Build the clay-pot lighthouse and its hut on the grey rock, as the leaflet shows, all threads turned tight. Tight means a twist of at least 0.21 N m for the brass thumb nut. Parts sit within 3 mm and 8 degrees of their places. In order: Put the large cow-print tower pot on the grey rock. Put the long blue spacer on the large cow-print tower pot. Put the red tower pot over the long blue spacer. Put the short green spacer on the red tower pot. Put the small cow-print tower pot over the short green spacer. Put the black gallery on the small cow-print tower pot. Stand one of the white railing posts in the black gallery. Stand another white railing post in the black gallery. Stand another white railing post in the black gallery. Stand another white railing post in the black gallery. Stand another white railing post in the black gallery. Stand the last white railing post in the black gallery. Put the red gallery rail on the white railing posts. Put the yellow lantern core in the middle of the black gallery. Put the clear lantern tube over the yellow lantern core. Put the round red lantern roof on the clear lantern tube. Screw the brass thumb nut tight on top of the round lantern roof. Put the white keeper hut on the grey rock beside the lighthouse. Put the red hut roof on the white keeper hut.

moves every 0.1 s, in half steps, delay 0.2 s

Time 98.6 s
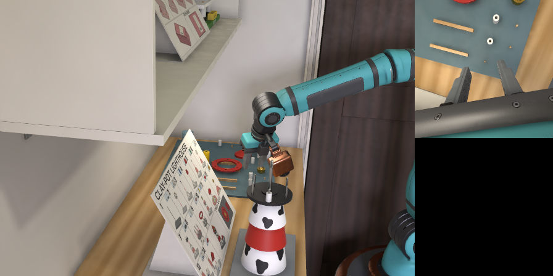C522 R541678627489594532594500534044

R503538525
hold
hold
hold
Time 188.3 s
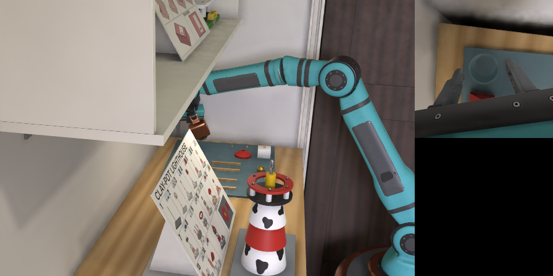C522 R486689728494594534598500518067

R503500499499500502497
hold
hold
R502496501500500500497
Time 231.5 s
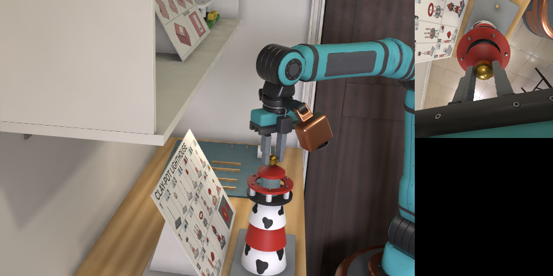C522 R541626524500600500593500537028

R504498500500648500500
R504498500500648500500
R504498500500650500500
R504498500500650500500
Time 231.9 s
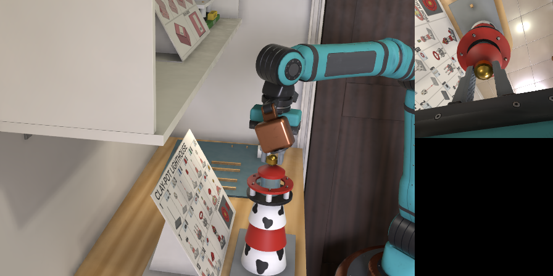C522 R541626524500600500590500457028

R504498500500650500500
R504498500500648500500
R504498500500648500500
R504498500500648500500
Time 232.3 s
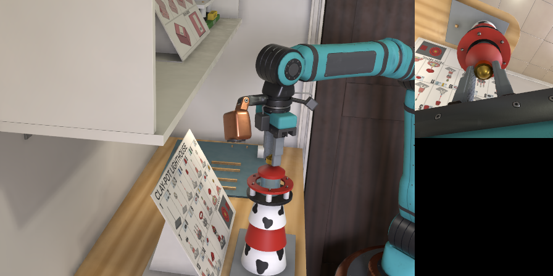C522 R541626524500600500529500404028

R504498500500648500500
R504498500500648500500
R504498500500648500500
R504498500500648500500
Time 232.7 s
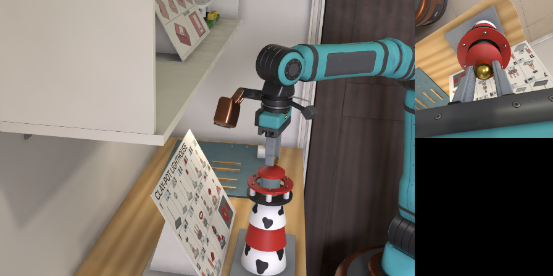C522 R541627524500600500450500413028

R504498500500650500500
R504498500500650500500
R504498500500650500500
R504498500500648500500
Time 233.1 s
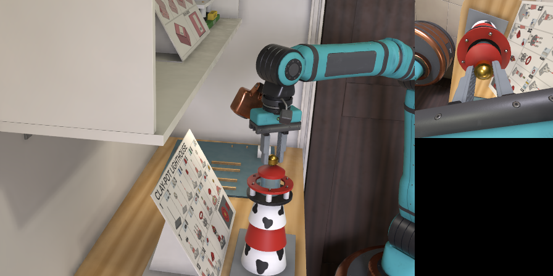C522 R541627524500600500403500478028

R504498500500640500500
R503498499500602500500
R503498499500558500500
R503498499500524500500
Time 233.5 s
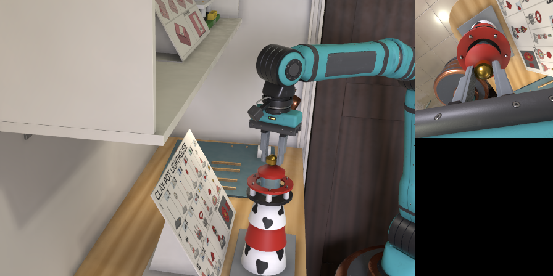C522 R541627524500600500416500554028

hold
hold
hold
R503498499500500500510
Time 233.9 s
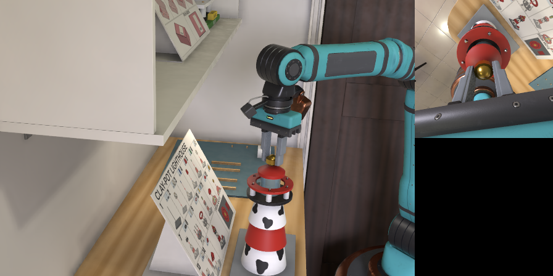C522 R541627524500600500426500568028

hold
hold
R503496502
R503496502500492500500
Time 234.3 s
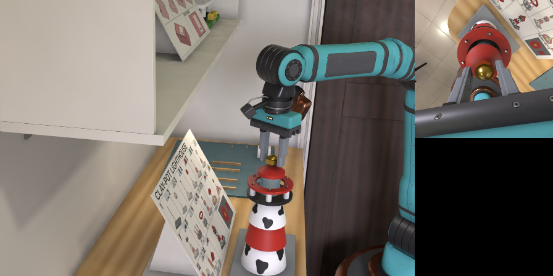C522 R541627524500600500427500568038

R503496502500454500500
R502496501500410500500
R503498499500376500500
R503498499499360502500
R504498500499354502500
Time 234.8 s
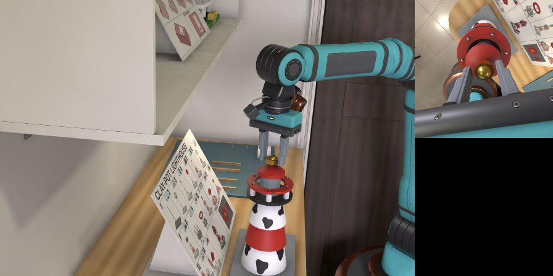C522 R541627524500600500415500552038

R503496502499352502500
R503496502502352501500
R502496501502352501500
R503498499500352500500
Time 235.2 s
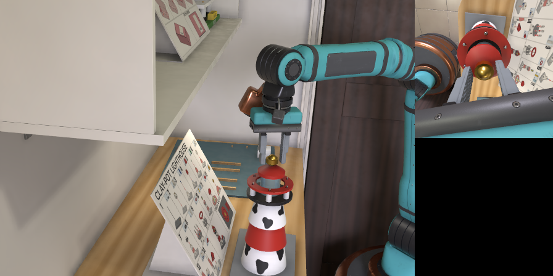C522 R541627524500600500403500476038

R503498499500350500500
R504498500499350502500
R503496502499350502500
R503496502499352502500
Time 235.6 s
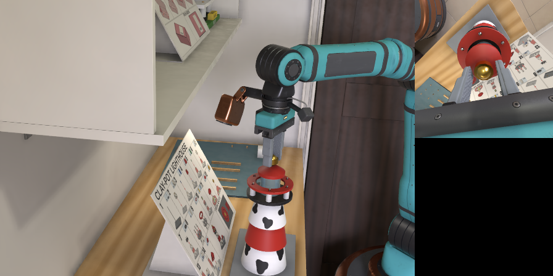C522 R541627524500600500451501413038

R502496501500352500500
R503498499500352500500
R503498499500352500500
R504498500500352500500
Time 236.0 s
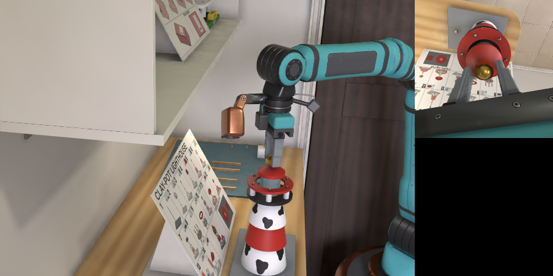C522 R541627524500600500531500405038

R503496502500352500500
R503496502500352500500
R502496501500352500500
R502498501500352500500
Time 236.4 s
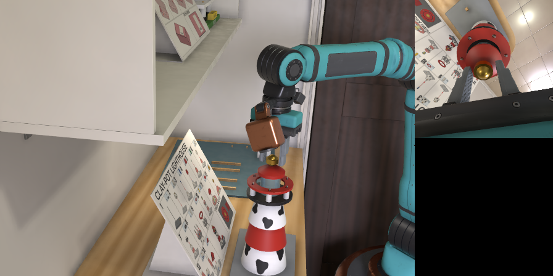C522 R541627524500600500591501458038

R503498499500352500500
R503498499501350498500
R503496499501350498500
R502498501500352500500
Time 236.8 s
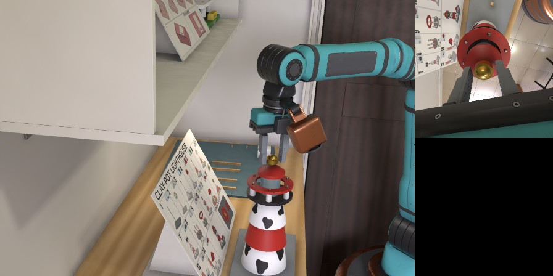C522 R541627524499600500593501538038

R503498502500352500500
R503498502500352500500
R504496500502358501500
R503496499502398501500
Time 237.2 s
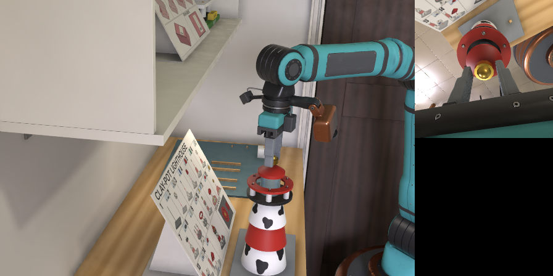C522 R541627524500600499535501594038

R503496499502442501500
hold
R502498501500492500462
hold
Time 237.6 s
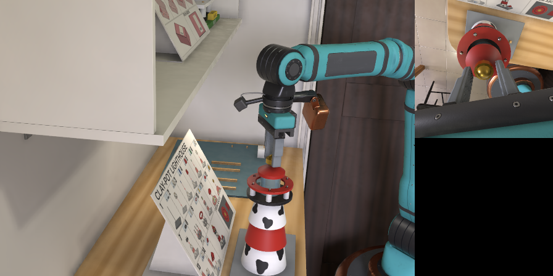C522 R541627524500600500473500596038

hold
hold
R504498500500508500500
R504498500500546500500
R504498500500590500500
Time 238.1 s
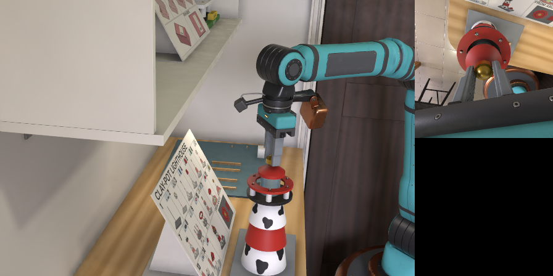C522 R541627524500600500470500595028

R504498500500624500500
R504498500500640500500
R504498500500646500500
R504498500500648500500
